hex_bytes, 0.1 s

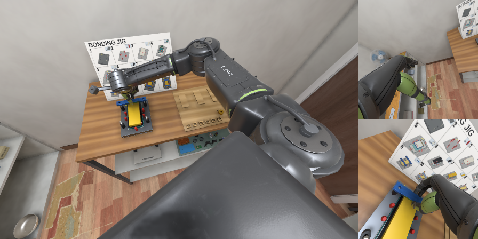R -246 499 453, 1 100 0, -28 0 96, 19, tips 15 29 125, 23 62 125, 6 62 126, -10 43 56, -22 42 51. L -522 103 14, 0 100 0, 60 0 -80, 96, tips 15 12 123, 21 -106 124, 4 -106 125, -13 -107 122, -28 -104 102. Base. Head -37 56. Camera 581, 0 83 56, 100 0 0

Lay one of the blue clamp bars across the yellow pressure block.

8037F7817800800800F4E800800800800800800800800800800800800800800800800800800800800800000800800800800800800800800800800800800800800800800800800800800
